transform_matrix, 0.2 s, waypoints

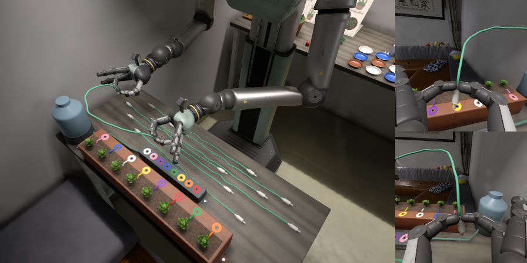R 595 -230 211, 99 2 -14, 4 -99 12, 1, tips 0 -12 129, 23 95 136, 0 7 131, -23 94 136. L 665 24 215, 98 -21 -4, -21 -98 -4, 0, tips 0 3 128, 23 -102 130, 0 -15 130, -23 -104 128. Base. Camera 971 460 855, -49 -41 -76, -64 77 0
right matrix: 0.138 0.037 0.990 0.595 0.128 -0.992 0.019 -0.230 0.982 0.124 -0.142 0.211; gripper: 0.001; thumb: 0.000 -0.012 0.129; index: 0.023 0.095 0.136; middle: 0.000 0.007 0.131; ring: -0.023 0.094 0.136
left matrix: 0.030 -0.208 0.978 0.665 -0.050 -0.977 -0.207 0.024 0.998 -0.043 -0.040 0.215; gripper: 0.000; thumb: 0.000 0.003 0.128; index: 0.023 -0.102 0.130; middle: 0.000 -0.015 0.130; ring: -0.023 -0.104 0.128
base: 0.000 0.000 0.000

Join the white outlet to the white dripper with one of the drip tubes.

right matrix: 0.160 0.083 0.984 0.609 0.065 -0.995 0.073 -0.221 0.985 0.052 -0.164 0.202; gripper: 0.000; thumb: 0.000 -0.009 0.127; index: 0.023 0.095 0.135; middle: 0.000 0.001 0.128
left matrix: 0.040 -0.208 0.977 0.697 -0.021 -0.978 -0.208 -0.020 0.999 -0.012 -0.043 0.202; thumb: 0.000 0.001 0.127; index: 0.023 -0.104 0.128; middle: 0.000 -0.011 0.129
